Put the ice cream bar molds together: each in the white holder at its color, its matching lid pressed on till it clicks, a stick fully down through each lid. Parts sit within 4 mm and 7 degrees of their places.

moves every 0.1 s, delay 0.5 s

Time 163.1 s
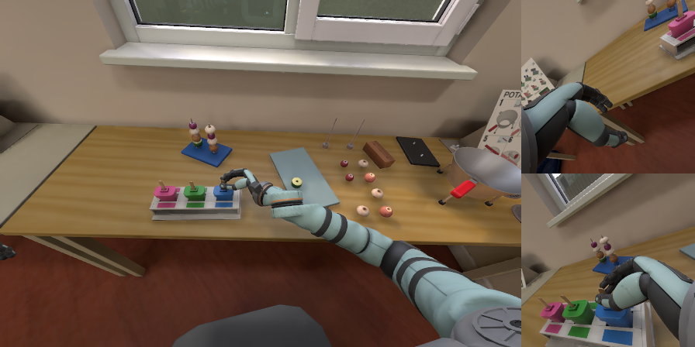C550 R477608331405532503506508599007t513530604i518550605m504549605e583610278 L375604273513599505530501405046t513490604i518432605m504432605e378575176 E488540

R500499497t501508497i499497498m500499498
Rt501511495i499495497m500497498
R500499498t501510496m500497498
Rt501510496i500493497m500495498
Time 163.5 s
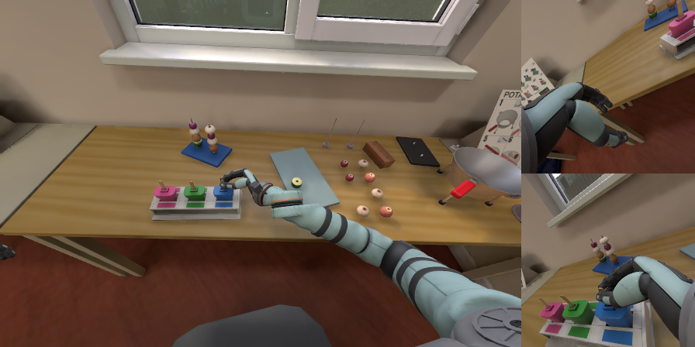C550 R477608331405532503506508600000t513533605i518545606m504545606e583610278 L375604273513599505530501405046t513490604i518432605m504432605e379575176 E488540

hold
hold
R500498498i499494498
R499498497
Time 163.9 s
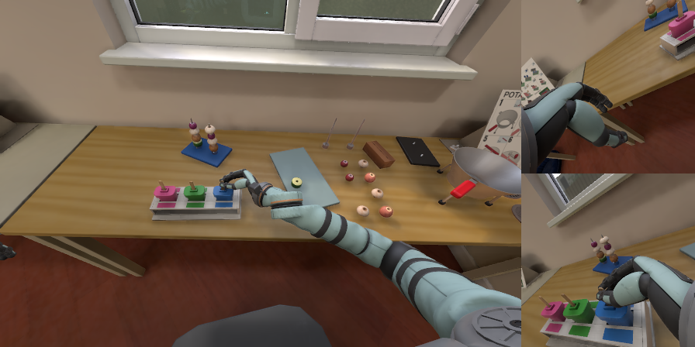C550 R477608330405532503506508600000t513534604i517545605m504545605e583611277 L375604273513599505530501405046t513490604i518432605m504432605e378576176 E488540

hold
hold
hold
R501499498
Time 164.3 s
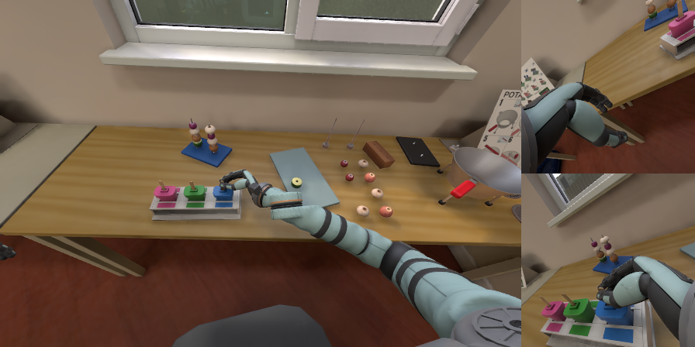C550 R477608330405532503506508600000t513534604i518544605m504544605e583611277 L375604273513599505530501405046t513490604i518432605m504432605e378576176 E488540

R500499496e501498501
Re501498502
hold
hold
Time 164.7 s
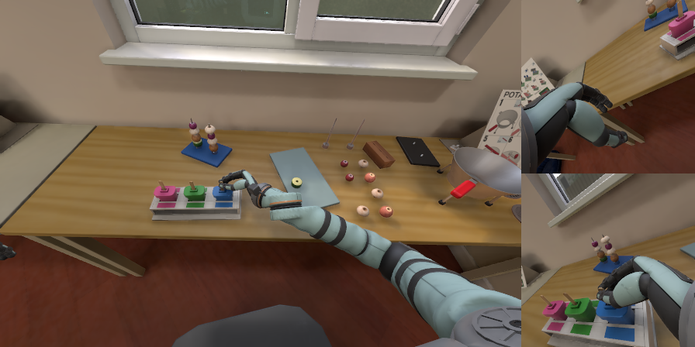C550 R477608330405532503506508600000t513534604i518544605m503545605e583611277 L375604273513599505530501405046t513490604i518432605m504432605e378575176 E488540

hold
R501499498
R501499497
R501499496
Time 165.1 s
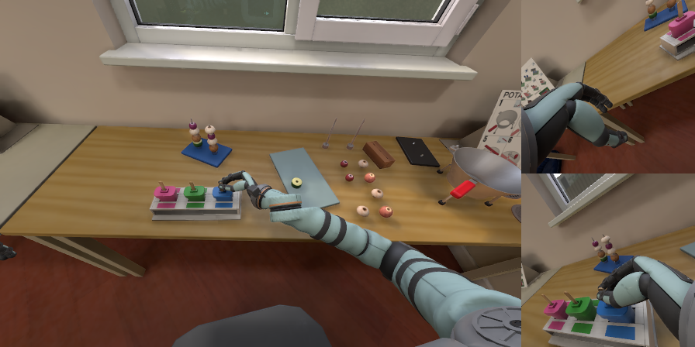C550 R476608329405532503506508600000t513534604i518544605m503545605e583611277 L375605273513599505530501405046t513490604i518432605m504432605e378576176 E488540

R501499495t500509497m500494497
hold
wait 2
R502499501t500508498i500495498m501495498
R503499502t500503499i500498499m500498499
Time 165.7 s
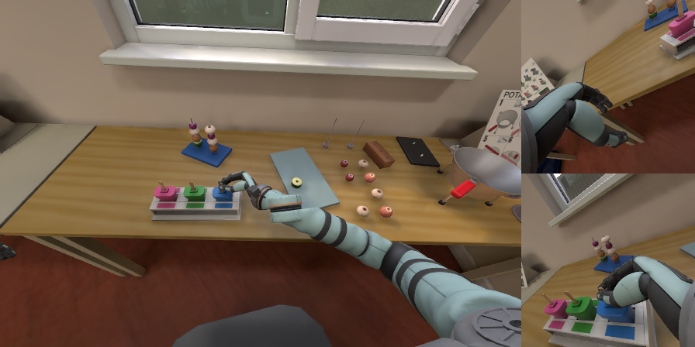C550 R477608328405532504506508600000t513534604i518544605m503545606e583611276 L375605273513599505530501405046t513490604i518432605m504432605e378576176 E488540

R502499502t500500499i500501500m500501500
Rt500499499i500502500m500502500
R501499500t500499500i500502500m500502500
Rt500498500i500503500m500503500
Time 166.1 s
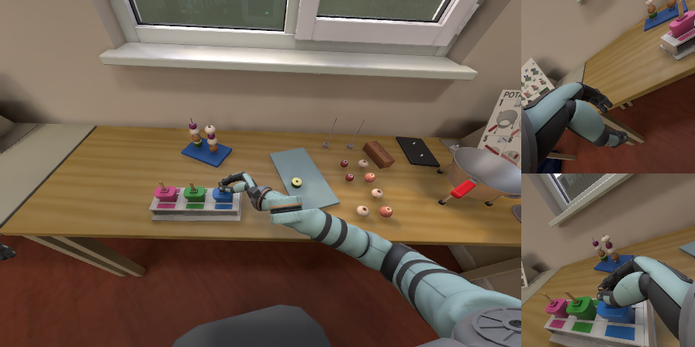C550 R477608328405532503506508600000t513534604i518544605m503545605e583611276 L375605273513599505530501405046t513490604i518432605m504432605e378576176 E488540

Rt500495500i500506500m500506500
Rt500490500i500510500m500510500
Rm500508500
hold
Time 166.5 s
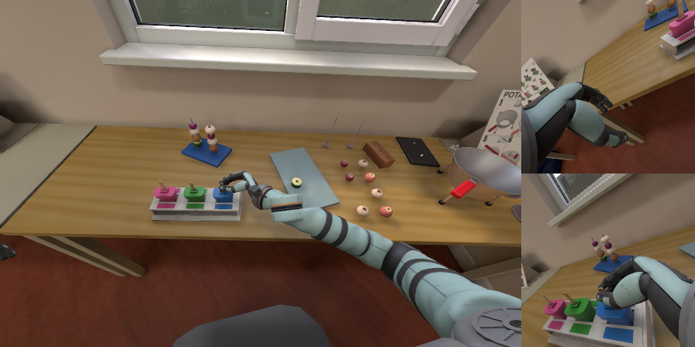C550 R477608329405532503506508600001t513532604i518546605m503546605e584611277 L375605273513599505530501405046t513490604i518432605m504432605e378576176 E488540

Rt500499500i500501500m500501500
R503494499t500495500i500505500m500505500
R506488499t500489500i500510500m500510500
R510481499t500484500i500515500m500515500
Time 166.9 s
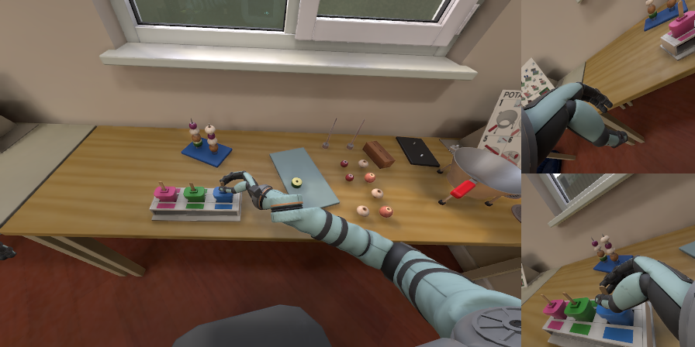C550 R477608329405532503506508600015t512526604i518553605m503554605e584611277 L375605273513599505530501405046t513490604i518432605m504432605e378576176 E488540

R514475499t500487500i500513500m500512500
R518470499
R521467499e520480511
R522468498
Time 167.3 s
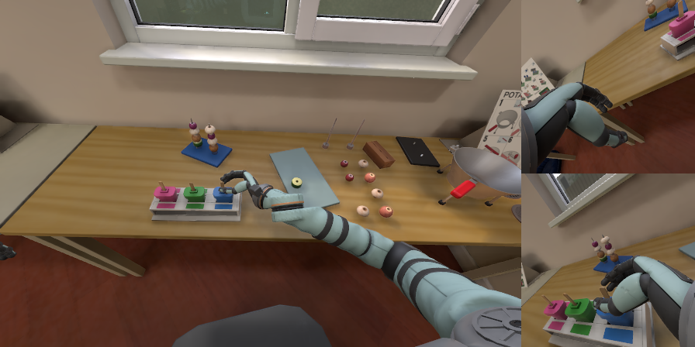C550 R478607329405532503506508599025t512521604i518558605m503559605e584610277 L375605273513599505530501405046t513490604i518432605m504432605e379576176 E488540

R521470499
R518475499
R514481499
R508489499
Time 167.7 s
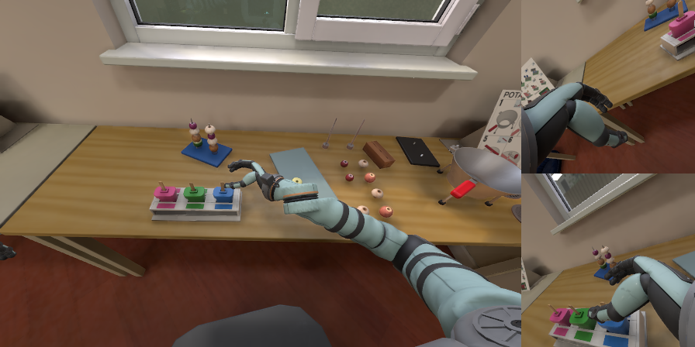C550 R485594328406533504506508599053t512507604i518573605m503572605e591604281 L375605273513599505530501405046t513490604i518432605m504432605e379576176 E488540

R503495499
hold
hold
hold
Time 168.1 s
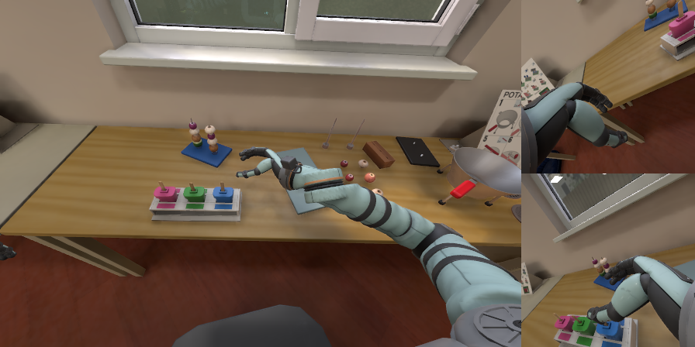C550 R492585328406533503506508599054t512506604i518573605m503573605e597597283 L375605273513599505530501405046t513490604i518432605m504432605e378576176 E488540

hold
hold
hold
hold
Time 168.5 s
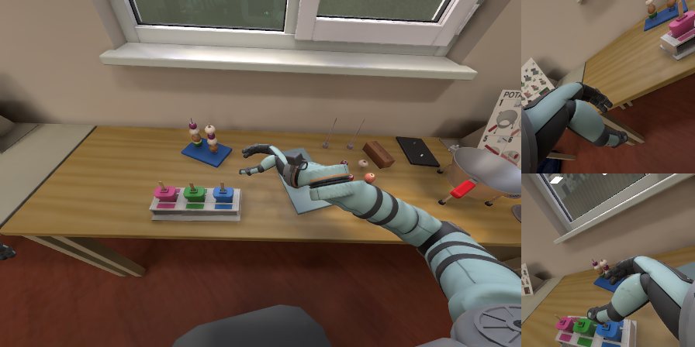C550 R493583328405533503506508599054t512506604i518573605m503573605e599595283 L375605273513599505530501405046t513490604i518432605m504432605e378576176 E488540

hold
hold
hold
hold
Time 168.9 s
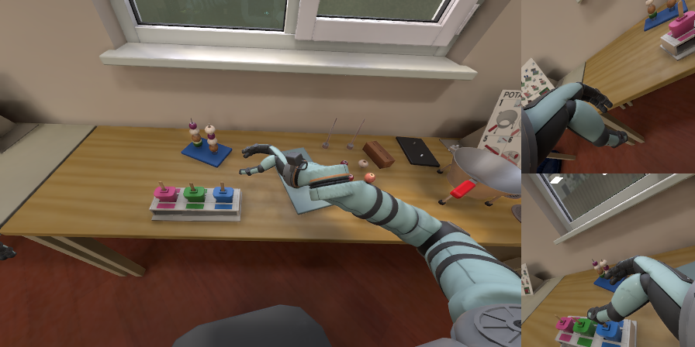C550 R493583328405532503506508600054t512506604i518573605m503573605e599595283 L375605273513599505530501405046t513490604i518432605m504432605e378576176 E488540

hold
hold
hold
hold
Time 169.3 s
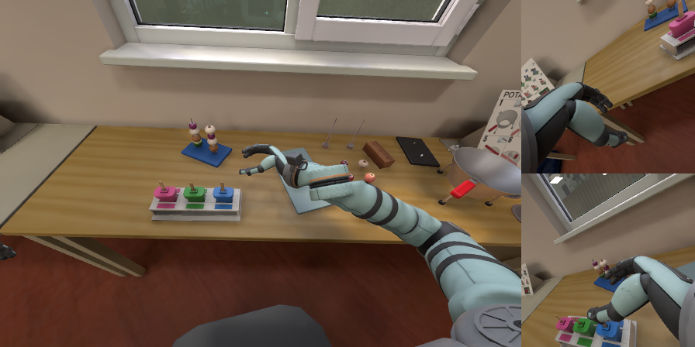C550 R493583328405532503506508599054t512506604i518573605m503573605e599595283 L375605273513599505530501405046t513490604i518432605m504432605e378576176 E488540

done
